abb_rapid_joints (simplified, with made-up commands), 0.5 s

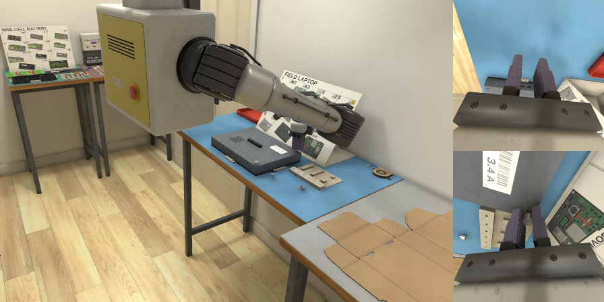R joints 63 21 -82 84 66 -85 -53, 542 -69 69, 0 0 -100, 90 43 0, 14. L joints 95 63 -121 103 86 -64 -54, 479 389 125, 0 0 -100, 100 -8 0, 21. Torso joints 381. Base. Camera -433 -840 624, 57 70 -44, 79 -62 3
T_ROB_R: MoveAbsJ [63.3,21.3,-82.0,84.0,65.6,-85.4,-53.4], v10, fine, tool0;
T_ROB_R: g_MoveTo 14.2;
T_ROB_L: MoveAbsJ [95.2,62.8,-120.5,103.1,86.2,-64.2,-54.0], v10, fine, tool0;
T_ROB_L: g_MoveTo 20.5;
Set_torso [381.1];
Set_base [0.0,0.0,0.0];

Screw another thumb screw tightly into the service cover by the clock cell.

T_ROB_R: MoveAbsJ [62.9,21.2,-82.1,83.7,65.1,-84.8,-53.8], v10, fine, tool0;
T_ROB_R: g_MoveTo 0.0;
Set_base [0.0,-0.1,0.0];
